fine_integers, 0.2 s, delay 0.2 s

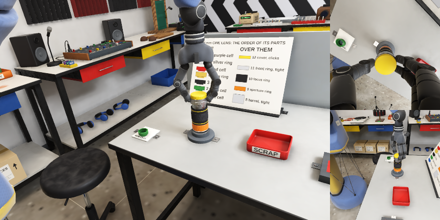R 628 -500 165, 0 0 -100, 28 -96 0, 50, tips 0 -37 176, 15 36 178, -15 35 178. Camera -86 -674 468, 83 35 -43, 34 -93 -12
62826,-49994,16461,-31065,-4435,64,4982,0,-3671,17604,1517,3588,17804,-1517,3532,17778

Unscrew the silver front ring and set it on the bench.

66961,-54294,17558,-31161,3647,127,3489,0,-1738,17090,1517,1981,17373,-1517,2033,17478
